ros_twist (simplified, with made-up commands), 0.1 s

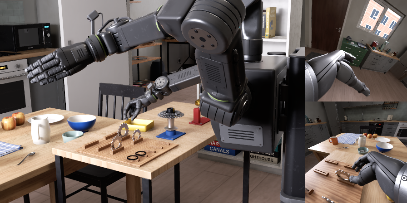R 629 -347 88, 12 65 -75, 98 -18 0, 19, tips 12 23 105, 20 56 106, 5 55 105, -8 34 55, -18 33 50. L 450 406 424, 89 4 -45, 4 -100 0, 81, tips 13 10 103, 18 -89 104, 3 -89 105, -11 -90 102, -24 -88 86. Base. Camera -186 1182 567, 41 -88 -23, -91 -41 -3

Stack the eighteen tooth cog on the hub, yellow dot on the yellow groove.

right_twist: {linear: {x: 0.007, y: 0.019, z: -0.020}, angular: {x: 0.00, y: 0.00, z: 0.00}}
right_gripper: {position: 0.019}
right_thumb: {thumb_x: 0.000, thumb_y: 0.000, thumb_z: 0.000}
right_index: {index_x: 0.000, index_y: 0.000, index_z: 0.000}
right_middle: {middle_x: 0.000, middle_y: 0.000, middle_z: 0.000}
right_ring: {ring_x: 0.000, ring_y: 0.000, ring_z: 0.000}
right_little: {little_x: 0.000, little_y: 0.000, little_z: 0.000}
left_twist: {linear: {x: 0.000, y: 0.000, z: 0.000}, angular: {x: 0.00, y: 0.00, z: 0.00}}
left_gripper: {position: 0.081}
left_thumb: {thumb_x: 0.000, thumb_y: 0.000, thumb_z: 0.000}
left_index: {index_x: 0.000, index_y: 0.000, index_z: 0.000}
left_middle: {middle_x: 0.000, middle_y: 0.000, middle_z: 0.000}
left_ring: {ring_x: 0.000, ring_y: 0.000, ring_z: 0.000}
left_little: {little_x: 0.000, little_y: 0.000, little_z: 0.000}
cmd_vel: {linear: {x: 0.000, y: 0.000}, angular: {z: 0.00}}
